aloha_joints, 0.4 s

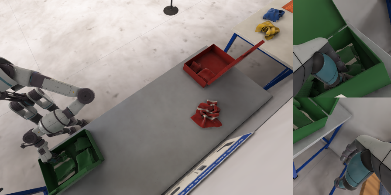R joints 77 79 -68 138 54 -67 52, 510 -282 990, -11 -2 -99, 97 20 -11, 56, tips 21 20 154, 30 96 155, 6 96 154. L joints 76 43 -90 133 7 -90 90, 544 48 878, 20 0 -98, -98 0 -20, 2, tips 14 -39 154, 30 -59 154, 6 -64 157. Torso joints 498. Base. Camera 1027 654 1988, -38 20 -90, 59 80 -7
[1.323, 0.748, -1.576, 2.326, 0.114, -1.579, 1.570, 0.02, 0.014, -0.039, 0.154, 0.030, -0.059, 0.154, 0.006, -0.064, 0.157, 1.349, 1.384, -1.182, 2.410, 0.951, -1.168, 0.904, 0.47, 0.021, 0.020, 0.154, 0.030, 0.096, 0.155, 0.006, 0.096, 0.154, 0.498, 0.000, 0.000, 0.000]

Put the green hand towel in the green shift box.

[1.357, 0.746, -1.523, 2.311, 0.265, -1.575, 1.528, 0.30, 0.022, -0.028, 0.153, 0.029, -0.087, 0.155, 0.006, -0.088, 0.154, 1.349, 1.384, -1.182, 2.411, 0.951, -1.168, 0.904, 0.47, 0.021, 0.020, 0.154, 0.030, 0.096, 0.155, 0.006, 0.096, 0.155, 0.498, 0.000, 0.000, 0.000]
